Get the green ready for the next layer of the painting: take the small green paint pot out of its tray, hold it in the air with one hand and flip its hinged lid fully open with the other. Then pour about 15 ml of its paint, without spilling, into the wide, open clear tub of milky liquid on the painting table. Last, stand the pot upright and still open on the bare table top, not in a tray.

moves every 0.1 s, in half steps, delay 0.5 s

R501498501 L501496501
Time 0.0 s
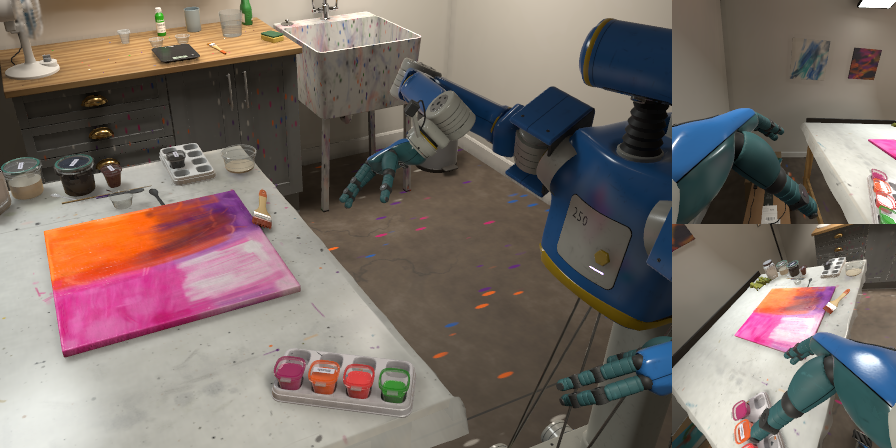C531 R510655528453554430441541570096t515488623i521606624m504606625e544632624 L573646398439564548574523564096t515512623i521394624m504394625e659693404

hold
R504504499497500494500
R511514494494498489500
R520524486489498480500
R528536480483496472500
R537544475479498462500e499512501
R547548471476500453500e497514503
R558548465472502443500e496516499
R568546461468504436500e497522503 L503498503
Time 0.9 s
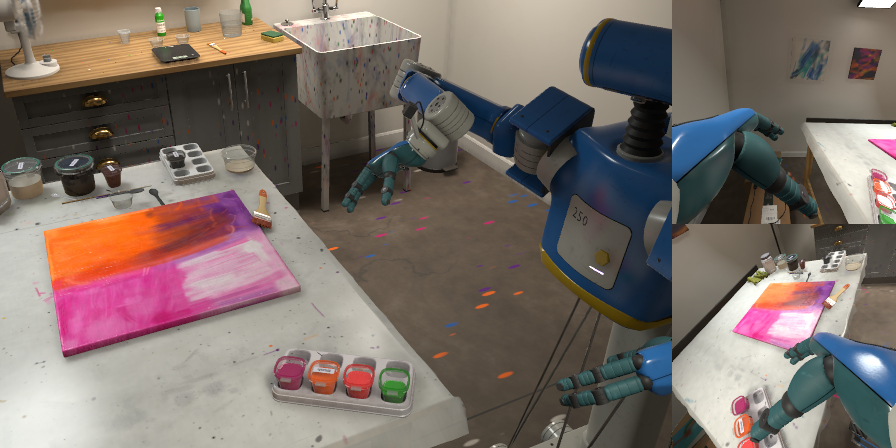C531 R512658526458554427444547568096t515488623i521606624m504606625e544633624 L573646398439564548574523563096t515512623i521394624m504394625e659693404

R575538459464508426500e499526501
R584528457462514416500e497530503
R584512454461520409500e497532503
R581498454461526404500e500532506
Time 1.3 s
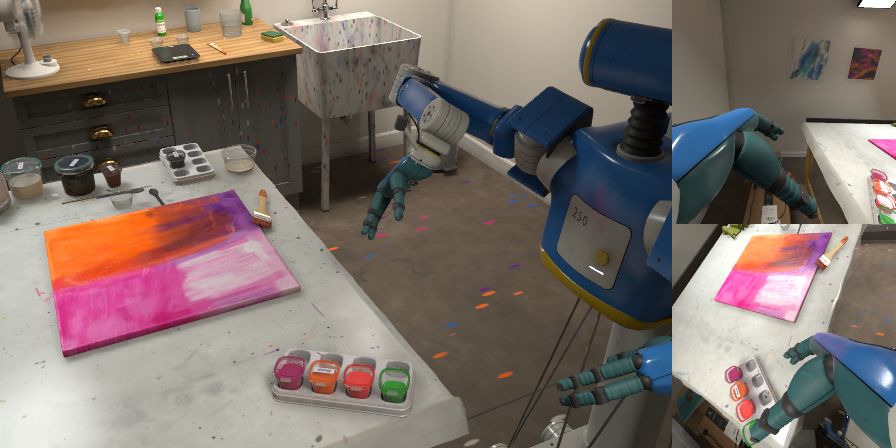C531 R522668519475552418463573558096t515488623i521606624m504606625e543636624 L573645398439564548574523563096t515512623i521394624m504394625e659693404

R571480455462534397500e501534504
R557464455465540388500e501536507
R536452459468544382500e504540507
R512446463471548380500e504540507
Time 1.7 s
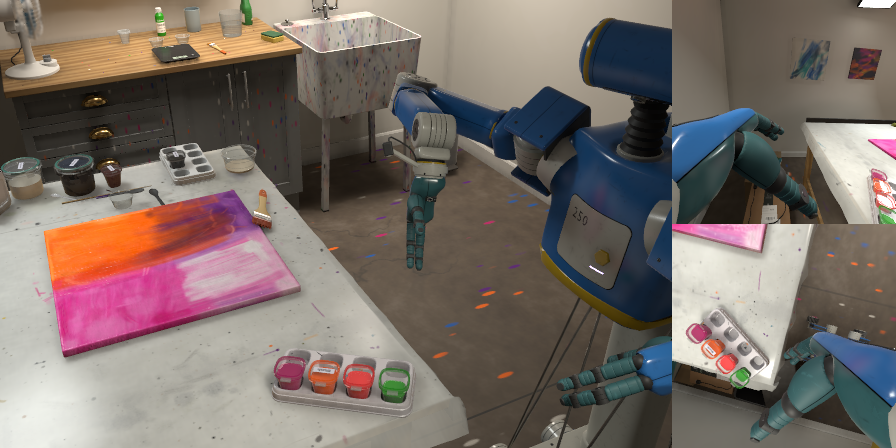C531 R536673511490541409506591540096t515488623i521606624m504606625e543640624 L573646398439564548574523563096t515512623i521394624m504394625e660693404

R486446469475552378500e507542507
R462452473480554374500e507544507
R439460481484554373500e508544506
R424480491487554375500e511542509
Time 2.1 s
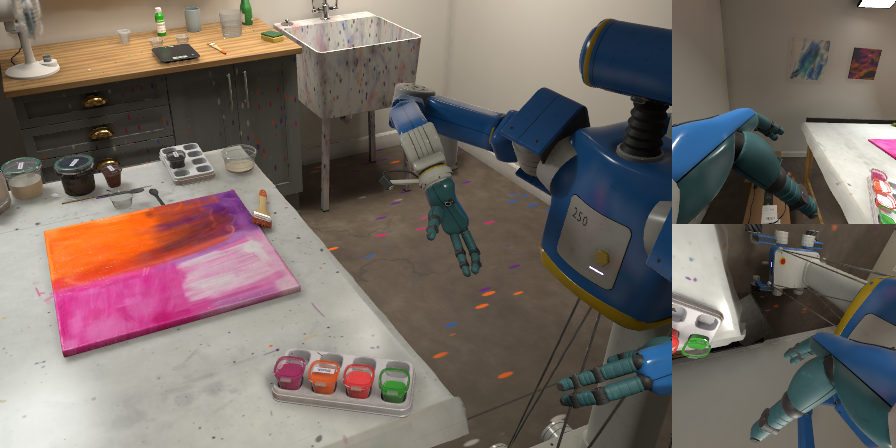C531 R549667500488522403581559503096t515488623i521606624m504606625e543648625 L573646398439564548574523563096t515512623i521394624m504394625e660693404

R411498501489552378500e513542507
R407518508492550381500
R407536516495550384500
R415554522498548390500
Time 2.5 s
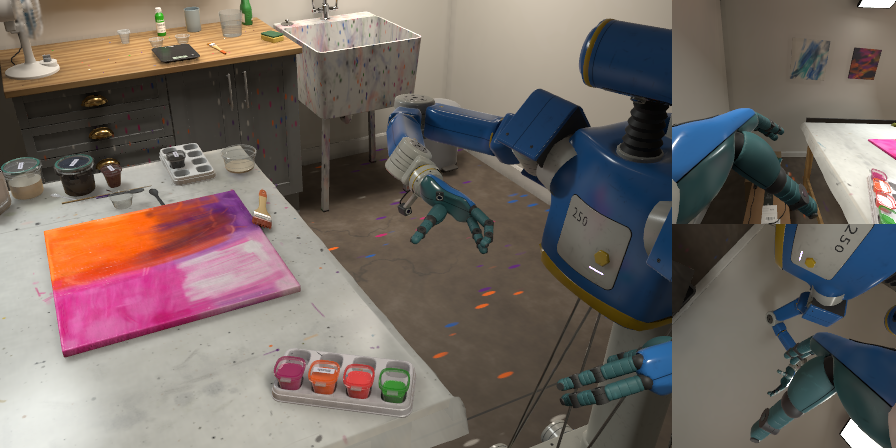C531 R544659495473525407594487470096t515488623i521606624m504606625e544654627 L573646398439564548574523563096t515512623i521394624m504394625e659693403

R428564526499542400500
R439570529501538407500e515528510
R452570531502534417500e513524504
R464570529505532425500e513522507
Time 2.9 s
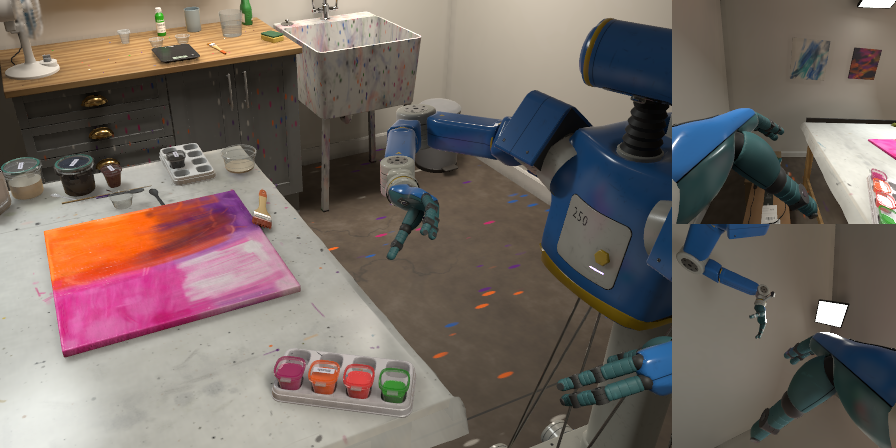C531 R526661495471545416538424447096t515488623i521606624m504606625e546661628 L573646398439564548574523563096t515512623i521394624m504394625e660693404

R476564527505528436500e510518504
R484554524505522448500e510514507
R491544520502516459500
R496532516503512469500
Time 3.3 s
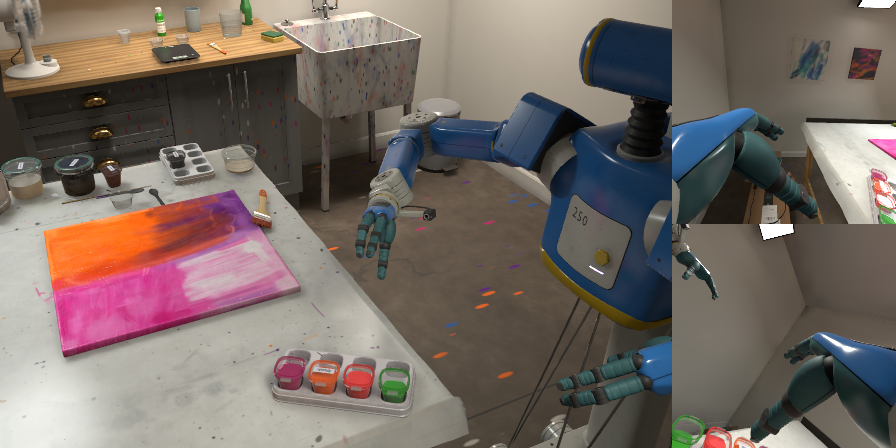C531 R511677501487562423459426447096t515488623i521606624m504606625e550669631 L573646398439564548574523563096t515512623i521394624m504394625e660693404

R500520511502508482500
R500506506500504492500
R503500503
R501496501
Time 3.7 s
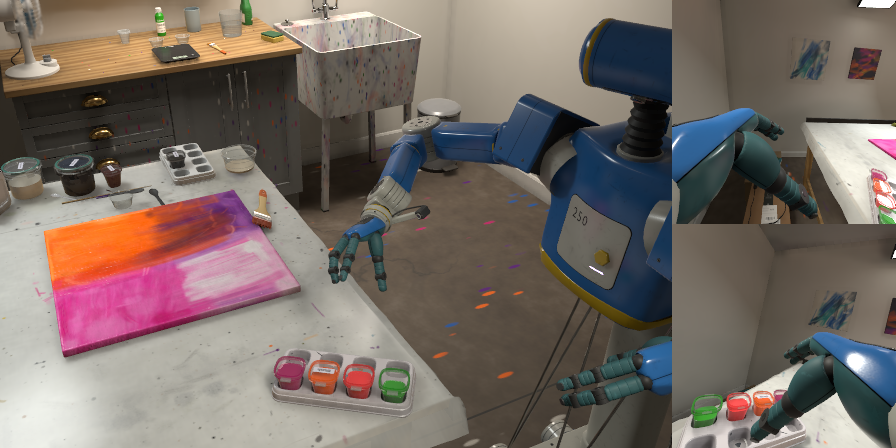C531 R508689506501567425426450455096t515488623i521606624m504606625e552672632 L573646398439564548574523563096t515512623i521394624m504394625e660693404

R501498501501500501500
hold
E496499
E478494
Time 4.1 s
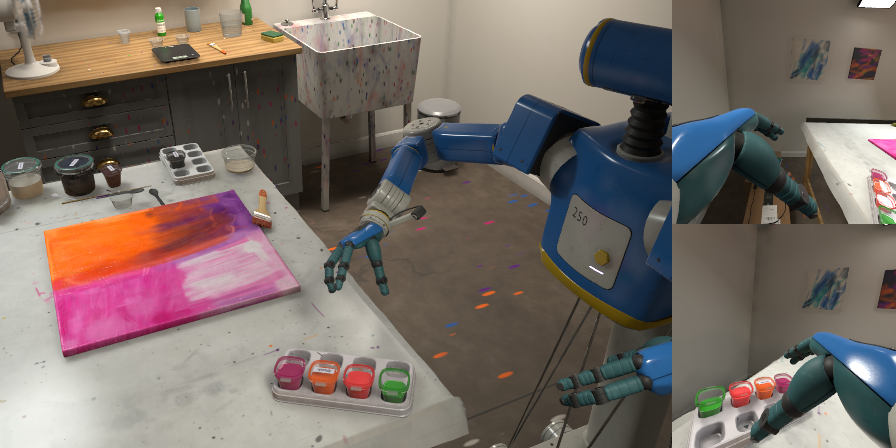C531 R508692507504567425420457457096t515488623i521606624m504606625e553672632 L573646398439564548574523563096t515512623i521394624m504394625e660693404

E447485
E411474
E381465
E365461
E366461
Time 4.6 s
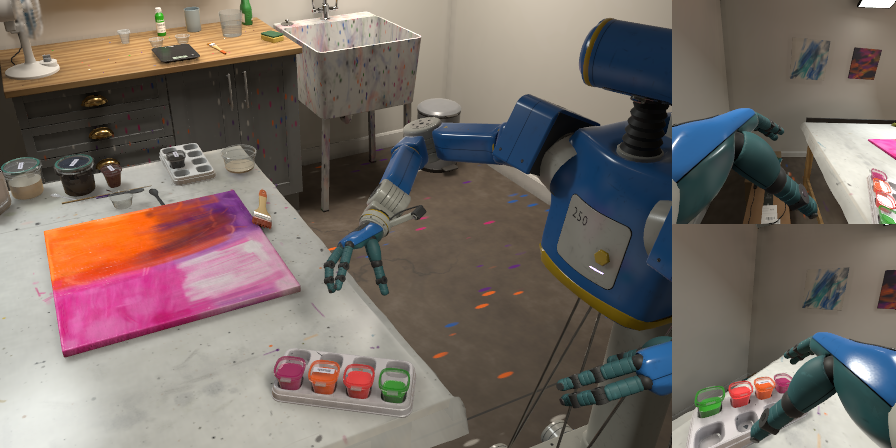C531 R508692507504567426420457457096t515488623i521606624m504606625e553672632 L573646398439564548574523563096t515512623i521394624m504394625e660693404

E383467
E416476
hold
hold
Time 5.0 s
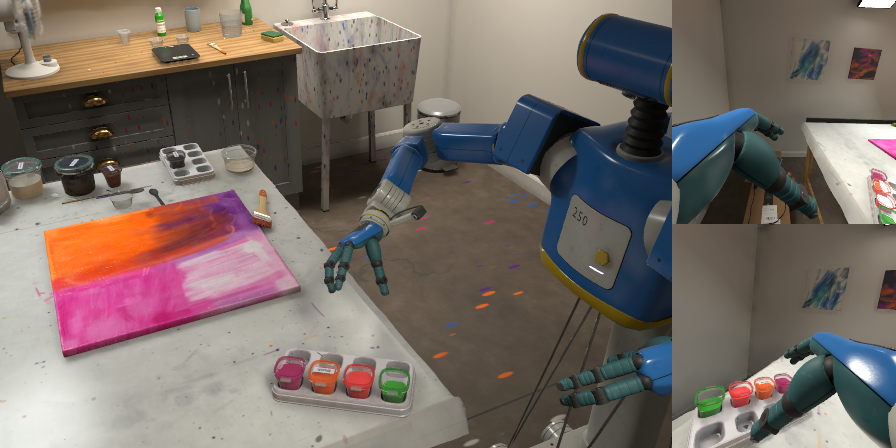C531 R508692507504567426420457457096t515488623i521606624m504606625e553672632 L573646398439564548574523563096t515512623i521394624m504394625e660693404

hold
hold
hold
hold
